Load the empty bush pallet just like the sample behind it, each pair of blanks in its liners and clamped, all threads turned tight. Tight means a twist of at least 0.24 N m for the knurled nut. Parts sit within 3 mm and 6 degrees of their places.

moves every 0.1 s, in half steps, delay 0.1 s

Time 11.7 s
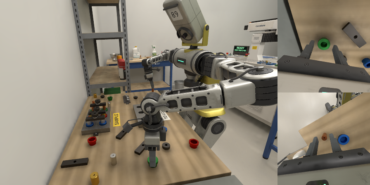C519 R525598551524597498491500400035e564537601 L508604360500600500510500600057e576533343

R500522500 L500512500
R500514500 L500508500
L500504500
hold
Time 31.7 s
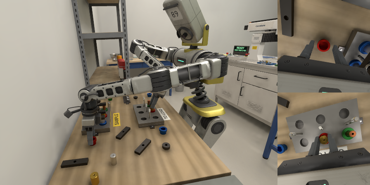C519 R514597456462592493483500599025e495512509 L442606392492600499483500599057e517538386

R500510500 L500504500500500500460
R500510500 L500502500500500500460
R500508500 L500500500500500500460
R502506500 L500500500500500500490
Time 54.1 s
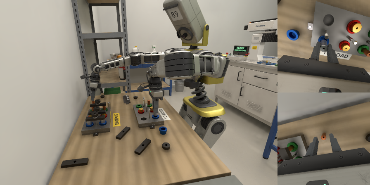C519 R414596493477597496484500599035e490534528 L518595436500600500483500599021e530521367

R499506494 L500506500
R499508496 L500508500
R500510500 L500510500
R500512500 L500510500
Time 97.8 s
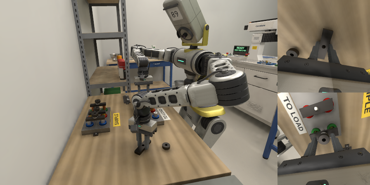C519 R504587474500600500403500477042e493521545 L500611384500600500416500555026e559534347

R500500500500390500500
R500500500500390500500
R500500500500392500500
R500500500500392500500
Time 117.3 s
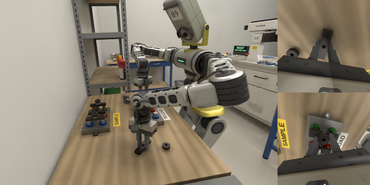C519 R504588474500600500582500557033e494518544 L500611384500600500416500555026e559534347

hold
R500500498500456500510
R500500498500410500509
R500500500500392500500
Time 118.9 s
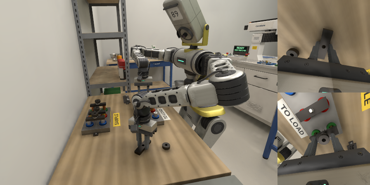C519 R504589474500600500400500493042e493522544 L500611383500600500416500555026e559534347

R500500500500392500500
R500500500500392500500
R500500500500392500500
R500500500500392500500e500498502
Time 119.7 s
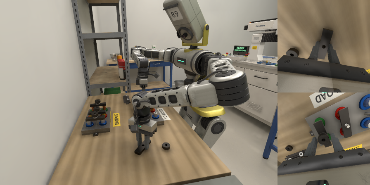C519 R504588474500600500510500400042e493524545 L500611384500600500416500555026e559534347

R500500500502406500460
R500500500502480500460e500494498
R502500500500562500467
R502500500500602500500
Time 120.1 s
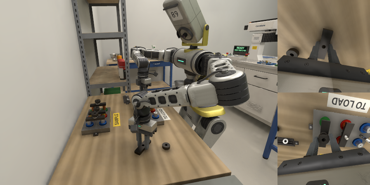C519 R504588474500600500544500410033e493524545 L500611384500600500416500555026e559534347

R502500500500608500500
R501500498500608500500
R501500498500608500500e500494498
R501500498500608500500
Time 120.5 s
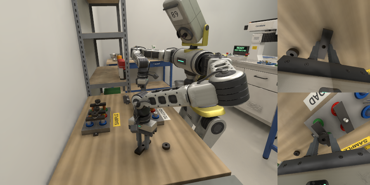C519 R504588474500600500467500406033e493524545 L500611384500600500416500555026e559534347

R501500498498608500500
R501500498498608500500
R500500498498608500500e501492498
R500500498500608500500
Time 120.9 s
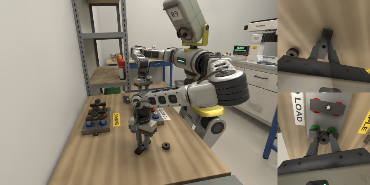C519 R504589474500600500409500457032e493523545 L500611384500600500416500555026e559534347

R500500498500610500500
R501500498498610500500
R501500498498608500500e500494502
R501500498498608500500
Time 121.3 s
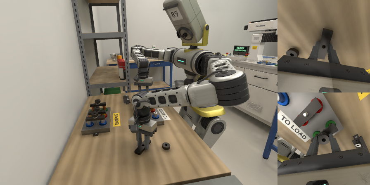C519 R504589474500600500407500536032e493522544 L500611384500600500416500555026e559534347

R501500498500608500500
R501500498500608500500
R501500498500608500500e500490502
R501500498500608500500
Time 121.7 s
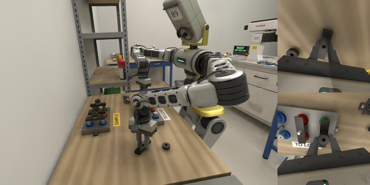C519 R504589474500600500460500592032e493521544 L500611384500600500416500555026e559534347

R501500498500608500500
R501500498500608500500
R501500498500608500500
R501500498500608500500e501490496
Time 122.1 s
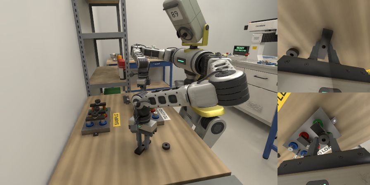C519 R504589474500600500538500592032e493520544 L500611384500600500416500555026e559534347

R501500498500602500500
R501500498500564500500
R501500498500524500500
hold
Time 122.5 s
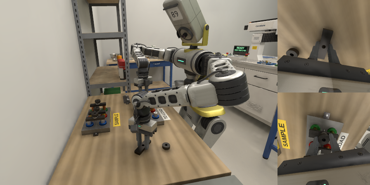C519 R504589474500600500583500556032e494518544 L500611384500600500416500555026e559534347

hold
R500500500500500500500
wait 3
R500500498500454500510
R501500498500408500500
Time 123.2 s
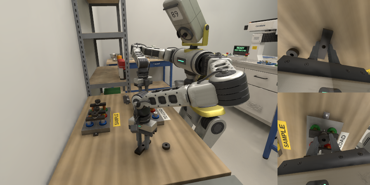C519 R504589474500600500584500555032e494518544 L500611383500600500416500555026e559534347

R502500500500392500500
R500500500500392500500
R498500500500392500500e500502500
R500500500500392500500
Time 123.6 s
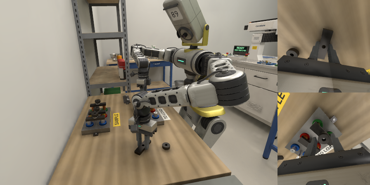C519 R504589474500600500526500597042e493520544 L500611383500600500416500555026e559534347

R500500500500390500500
R500500500500390500500
R500500500500392500500
R500500500500392500500e500500500
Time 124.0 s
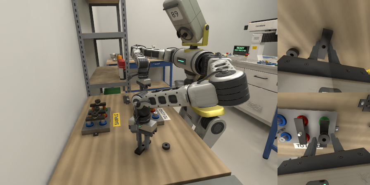C519 R504589474500600500448500586042e493521544 L500611383500600500416500555026e559534347

R500500500500392500500
R500500500500392500500
R500502500500392500500
R500500500500392500500
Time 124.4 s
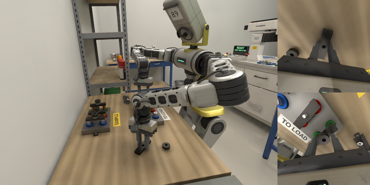C519 R504589474500600500403500523042e493522544 L500611383500600500416500555026e559534347

R500500500500392500500e500498502
R500500500500392500500
R500500500500392500500
R500500500500390500500
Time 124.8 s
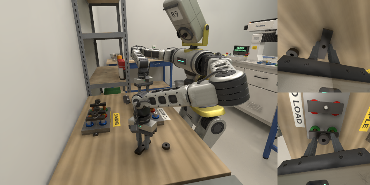C519 R504589474500600500416500446042e493523544 L500611384500600500416500555026e559534347

R500500500500390500500
R500500500500392500500
R500500500500392500500e500500500
R500500500500392500500
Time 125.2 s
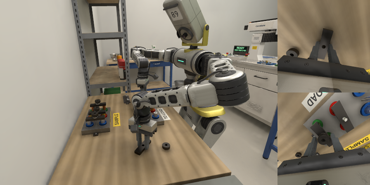C519 R504589474500600500481500402042e493524545 L500611383500600500416500555026e559534347

R500500500500392500500
R500500500500406500460
R498500500500478500460
R500500500500558500467e501492496
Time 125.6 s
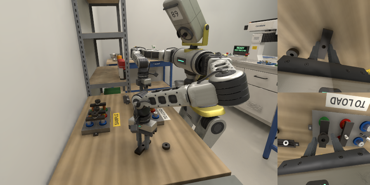C519 R504589474500600500554500416033e493525545 L500611384500600500416500555026e559534347

R501500498500598500500
R501500498500604500500
R500500498500604500500
R500500498500604500500
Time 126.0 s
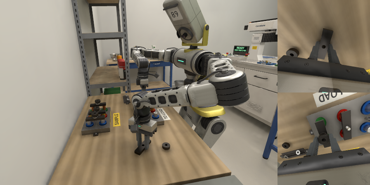C519 R504589474500600500500500400032e493524545 L500611384500600500416500555026e559534347

R500500498500606500500
R500500498500606500500e500492500
R500500498500604500500
R501500498500604500500
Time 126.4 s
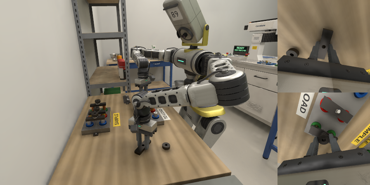C519 R504589474500600500430500428032e493524545 L500611384500600500416500555026e559534347

R501500498500604500500
R501500498500604500500
R500500498500604500500e500494500
R500500498500604500500
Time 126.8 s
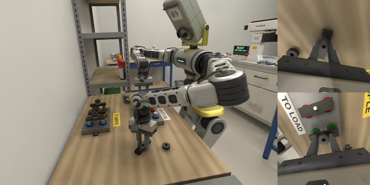C519 R504589474500600500400500497032e493523544 L500611384500600500416500555026e559534347

R500500498500604500500
R501500498500606500500e500494500
R501500498500608500500
R502500500500608500500
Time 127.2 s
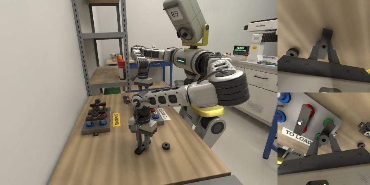C519 R503589474500600500425500566034e493522544 L500611384500600500416500555026e559534347

R502500500498606499500e502494500
R504500499498598499500
R504500499500564498500
hold
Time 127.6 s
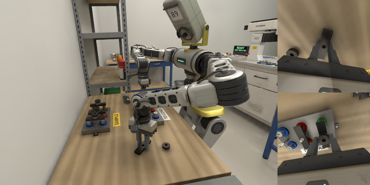C519 R503589474500600500491500600034e493521544 L500611384500600500416500555026e559534347

R500500498500504500500
hold
R500500498500504500500
R500500498500516500500
R501500498500530500500
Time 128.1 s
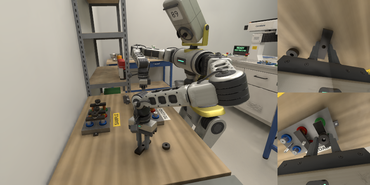C519 R504589474500600500502500600033e493521544 L500611384500600500416500555026e559534347

R502500500500524500500
hold
R500500498498504500500
hold
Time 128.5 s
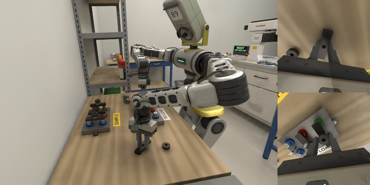C519 R504589474500600500515500599033e493520544 L500611384500600500416500555026e559534347

hold
R500500498500518500500
R500500498500532500500
R501500498500526500500
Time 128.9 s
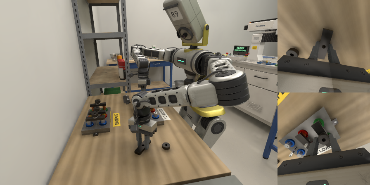C519 R504589474500600500520500598034e493520544 L500611384500600500416500555026e559534347

hold
hold
R500500498498518500500
R500500498498532500500
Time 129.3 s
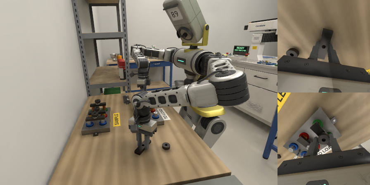C519 R504589474500600500531500595033e493520544 L500611384500600500416500555026e559534347

R500500498500524500500
hold
hold
R500500498500516500500
